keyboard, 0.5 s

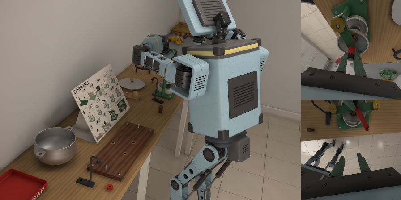R 357 738 1991, 0 100 0, 21 0 98, 38. L 213 824 2071, 39 87 30, -61 0 79, 20. Base. Camera 1020, 5 47 88, 99 -10 0

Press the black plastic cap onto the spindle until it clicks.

L> r9 w2 i1 l1 x20
